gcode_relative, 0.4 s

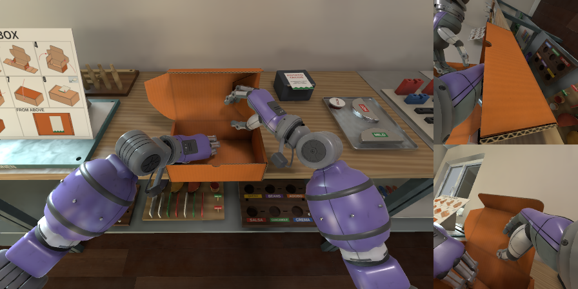R 567 -40 983, 51 62 -60, 62 22 75, 42, tips 15 19 124, 21 75 126, 4 75 126, -12 74 121. L 536 58 853, 60 8 -79, -22 97 -6, 76, tips 8 -2 123, 17 -93 125, 4 -93 125, -12 -94 122. Base. Head 0 48. Camera 167 0 1301, 67 0 -74, 0 -100 0

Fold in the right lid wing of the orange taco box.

T1 G91 G1 X-17.5 Y-1.0 Z0.4 A-0.5 B0.4 C0.4 S41.9
T1 M100 (ring) -0.8 0.6 1.2
T2 G91 G1 X0.0 Y0.0 Z0.0 A0.0 B0.0 C0.0 S76.5
